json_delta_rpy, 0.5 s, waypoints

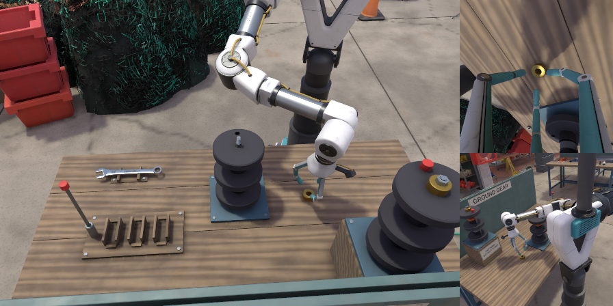R 501 52 68, -23 -7 -97, 75 -65 -13, 53, tips 0 -33 199, 28 16 199, -28 16 199. Base. Camera 1242 7 971, -65 -20 -73, -28 96 -1

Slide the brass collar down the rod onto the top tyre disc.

{"arm": {"position": {"x": -1.5, "y": 0.0, "z": -49.3}, "rotation": {"roll": -0.6, "pitch": -0.4, "yaw": 0.4}, "thumb": {"thumb_x": 0.0, "thumb_y": -0.2, "thumb_z": 0.0}, "index": {"index_x": 0.3, "index_y": 0.2, "index_z": -0.3}, "middle": {"middle_x": -0.3, "middle_y": 0.1, "middle_z": 0.1}}, "base": {"forward": -0.2, "left": -0.1, "turn_left": 0.0}}
